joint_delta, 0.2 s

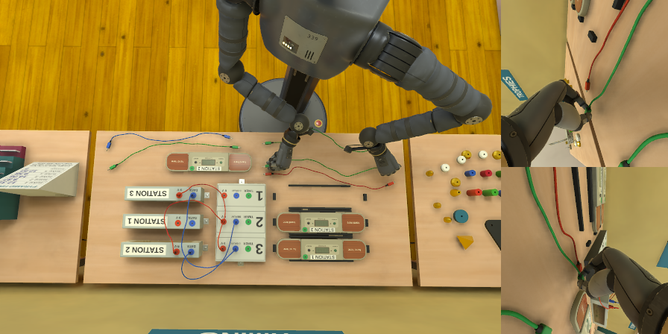R joints 20 -1 -89 81 -35 -83 35, 374 83 30, 47 -51 -72, 73 68 0, 0, tips 15 37 124, 16 58 126, 7 44 63, -10 41 57, -22 41 51. L joints -34 64 -37 113 -13 -93 91, 131 510 33, -45 53 -72, -77 -64 0, 0, tips 15 -38 123, 16 -58 125, 7 -44 64, -9 -41 57, -21 -41 52. Torso joints 806. Base. Camera 588 113 1261, -13 -8 -99, -51 86 0

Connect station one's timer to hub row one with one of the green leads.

R508513535582538476458501t503512496i503485494m500500499r499502499l500500500 L482559543584549490514500t501489496i502514495m500499499r499500499l500500499 B500500500
